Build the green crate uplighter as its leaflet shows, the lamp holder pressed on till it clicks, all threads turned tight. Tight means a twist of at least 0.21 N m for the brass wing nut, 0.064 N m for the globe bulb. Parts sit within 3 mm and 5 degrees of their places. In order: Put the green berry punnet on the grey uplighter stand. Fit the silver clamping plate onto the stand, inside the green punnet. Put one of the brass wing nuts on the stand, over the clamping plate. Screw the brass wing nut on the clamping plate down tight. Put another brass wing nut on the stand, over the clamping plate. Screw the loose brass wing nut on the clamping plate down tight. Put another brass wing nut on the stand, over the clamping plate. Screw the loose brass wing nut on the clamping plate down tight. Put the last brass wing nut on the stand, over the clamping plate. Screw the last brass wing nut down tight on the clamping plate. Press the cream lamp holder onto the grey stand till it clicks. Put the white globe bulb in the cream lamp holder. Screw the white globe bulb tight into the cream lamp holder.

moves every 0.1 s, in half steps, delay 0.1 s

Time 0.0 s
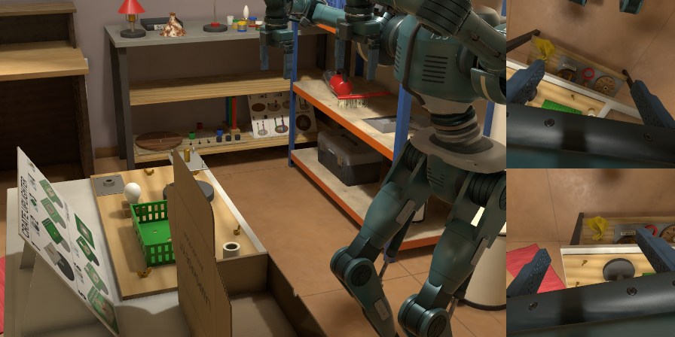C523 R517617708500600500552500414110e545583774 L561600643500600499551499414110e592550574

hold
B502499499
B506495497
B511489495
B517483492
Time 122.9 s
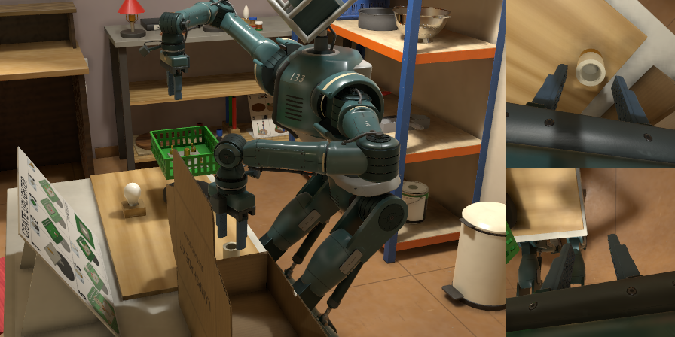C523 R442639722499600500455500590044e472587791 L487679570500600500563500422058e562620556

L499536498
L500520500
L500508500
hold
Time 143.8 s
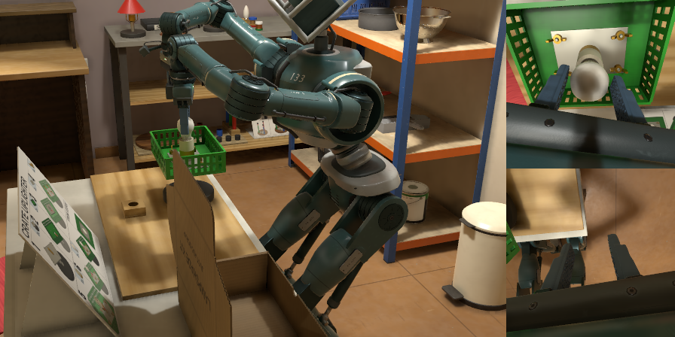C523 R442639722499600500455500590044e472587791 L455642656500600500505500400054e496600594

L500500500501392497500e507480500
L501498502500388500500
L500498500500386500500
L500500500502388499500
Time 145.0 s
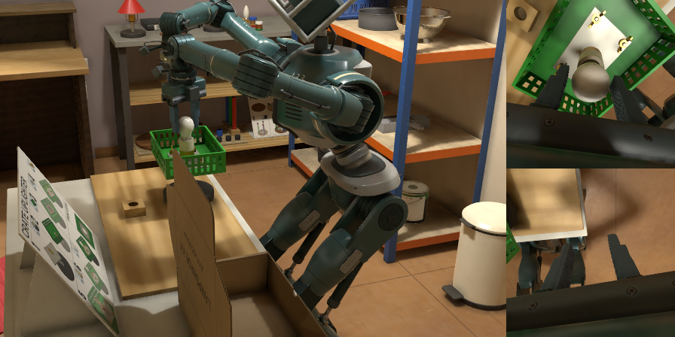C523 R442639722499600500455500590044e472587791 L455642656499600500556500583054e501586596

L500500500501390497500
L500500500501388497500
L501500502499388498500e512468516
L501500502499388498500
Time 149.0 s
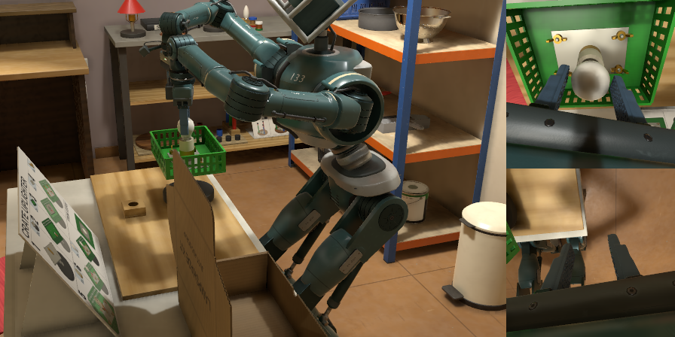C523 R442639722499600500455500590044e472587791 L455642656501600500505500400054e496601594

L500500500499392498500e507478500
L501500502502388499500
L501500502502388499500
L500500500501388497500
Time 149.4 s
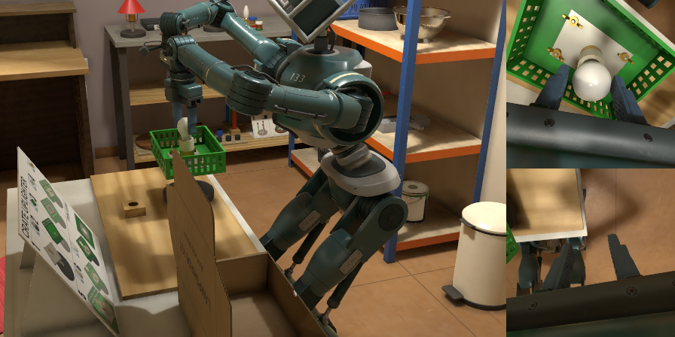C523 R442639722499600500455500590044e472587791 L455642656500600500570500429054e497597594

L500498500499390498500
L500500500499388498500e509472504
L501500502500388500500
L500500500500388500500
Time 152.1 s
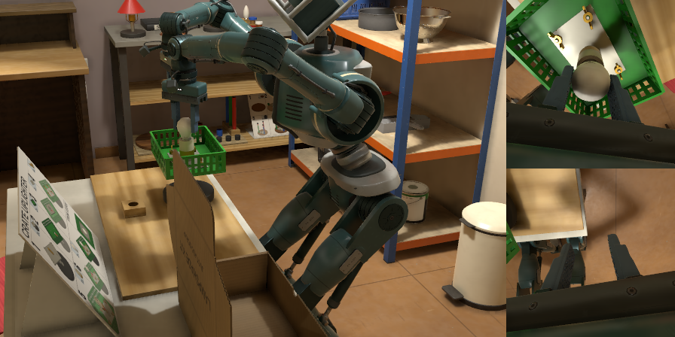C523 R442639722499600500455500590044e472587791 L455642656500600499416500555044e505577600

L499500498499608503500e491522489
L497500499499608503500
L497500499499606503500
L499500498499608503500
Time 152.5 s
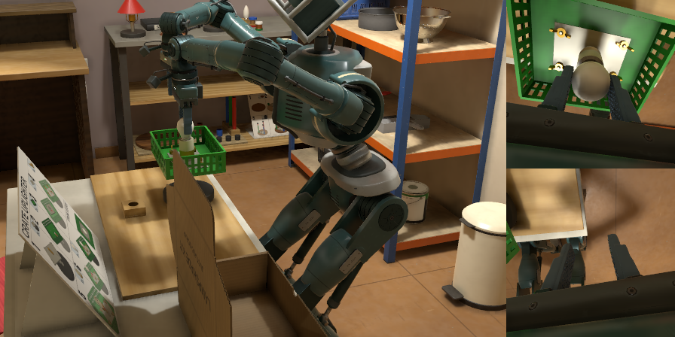C523 R442639722499600500455500590044e472587791 L455642656499600500481500598044e503582597

L499500498499608503500
L499500498498608501500
L499500498498606501500e490518499
L499500498499608503500
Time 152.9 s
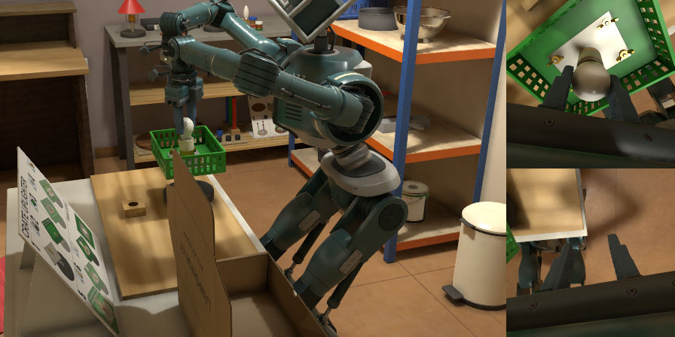C523 R442639722499600500455500590044e472587791 L455642657500600501557499582044e501589595

L499500498499608503500
L499500498499608503500
L497500499499608503500
L497500499500608504500e494512501
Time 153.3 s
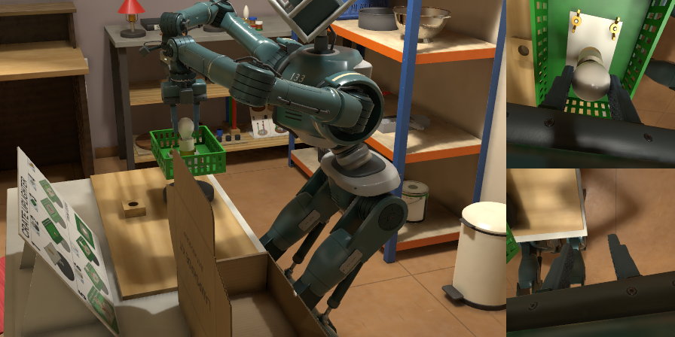C523 R442639722499600500455500589044e472587791 L455643657501600501599499517044e499593594

L497500499500608504500
L497500499500604504500
L498500501499584503500
L500500500499562503500
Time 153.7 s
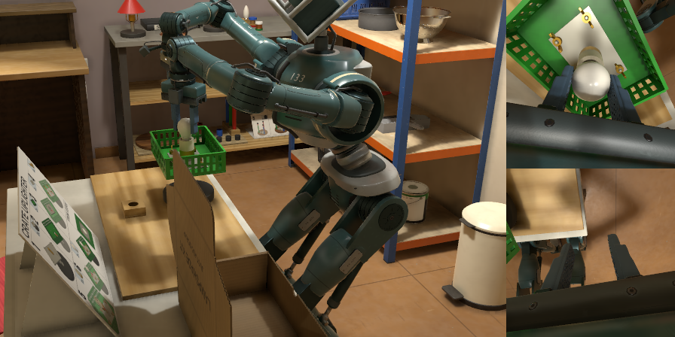C523 R442639722499600500455500590044e472587791 L455643656501600500577499436044e497598594

L500500500501554502500
L500500500500554500500
L500500500500548500500
L500500500500538500500
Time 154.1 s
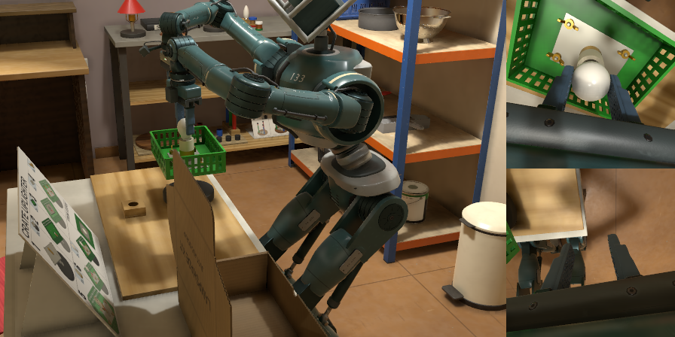C523 R442639722499600500455500590044e472587791 L455643656501600500549500413044e497599594

L500500500500522500500
hold
hold
L500500500500500500527
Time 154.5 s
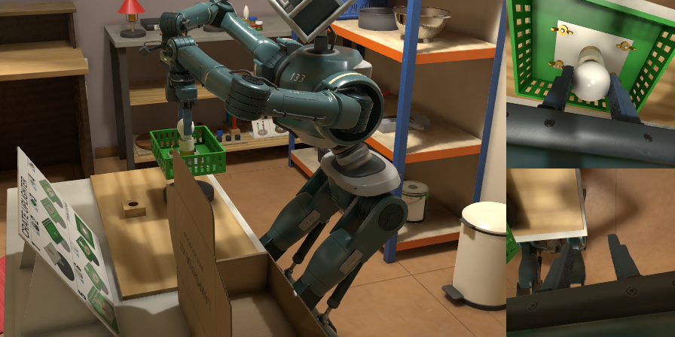C523 R442639722499600500455500590044e472587791 L455643657501600500533500405044e496600594

hold
hold
hold
hold
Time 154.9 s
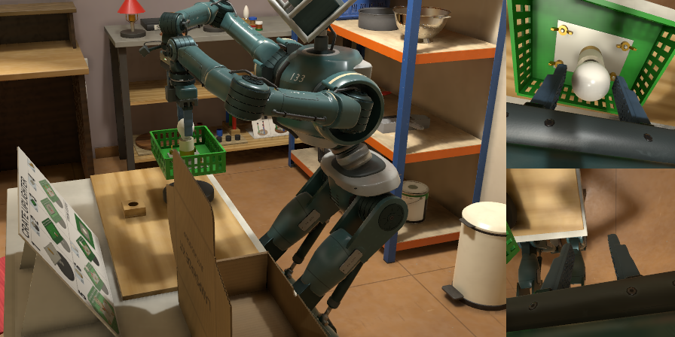C523 R442639722499600500455500590044e472587791 L455643657501600500533500405064e496600594

hold
L500498500
L500490500
L500478500
L502456499
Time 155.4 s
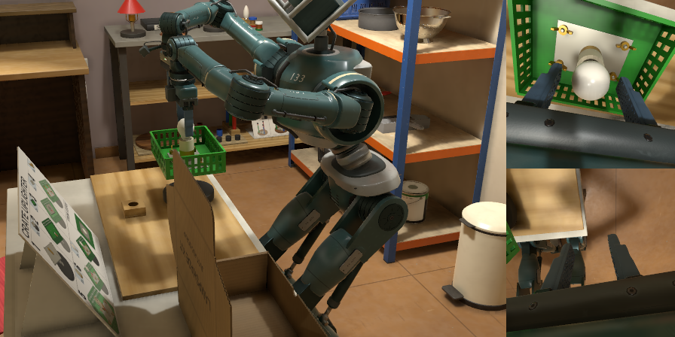C523 R442639722499600500455500590044e472587791 L455642656501600500533500406071e496600594

L504438500e510460508
L517426497e524438504
L535424493e533436497
L559434486e547438481
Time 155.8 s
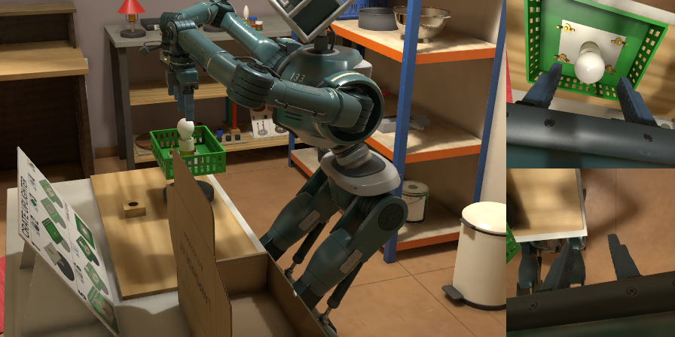C523 R442639722499600500455500590044e472587791 L456630656501600500533500406071e499592595

L578454482e552454466
L590474479e553474457
L593492477
L581500480
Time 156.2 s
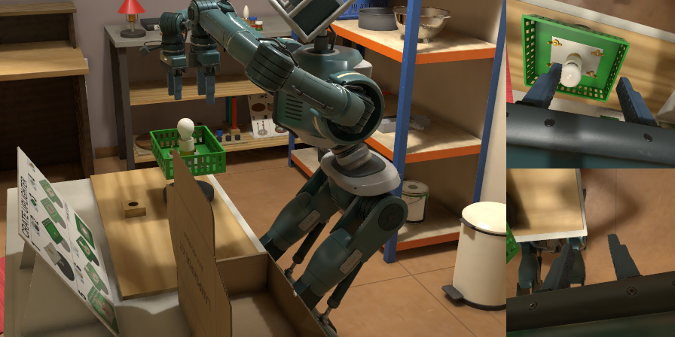C523 R442639722499600500455500590044e472587791 L471619653500600500533500406071e509582589

L565500484
L542500491
L522502494
L508502498
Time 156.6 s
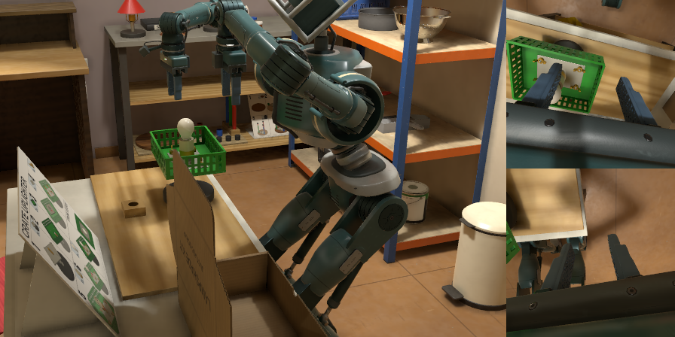C523 R442639722499600500455500590044e472587791 L486619649500600501533500406071e517582582

hold
hold
hold
hold
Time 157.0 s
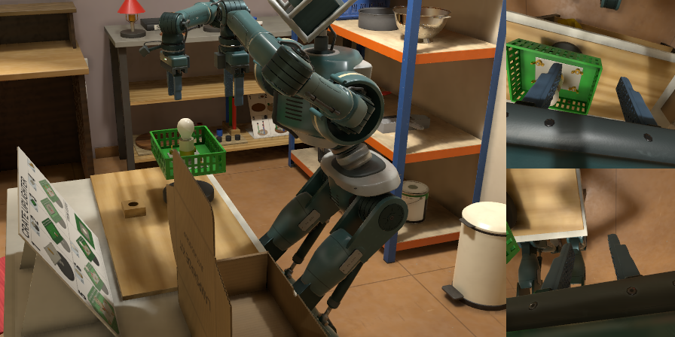C523 R442639722499600500455500590044e472587791 L487619649501600501533500406071e517582581

hold
hold
hold
hold
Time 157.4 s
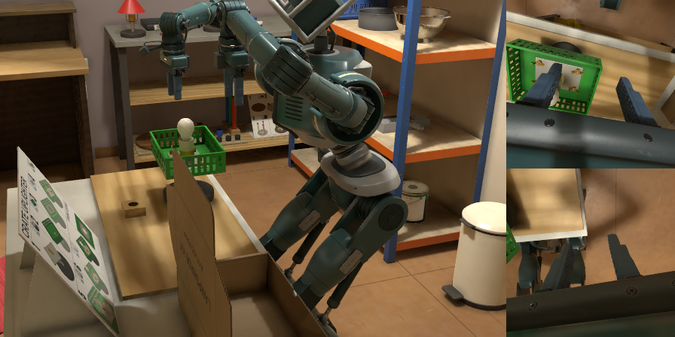C523 R442639722499600500455500590044e472587791 L487619649501600501533500406071e517582582

hold
hold
hold
hold
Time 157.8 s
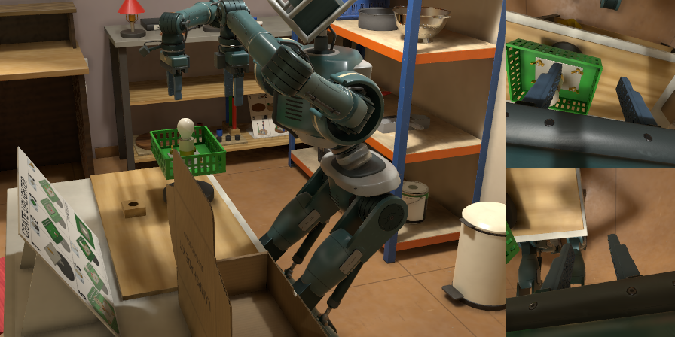C523 R442639722499600500455500590044e472587791 L487619649501600501533500406071e517582582

done
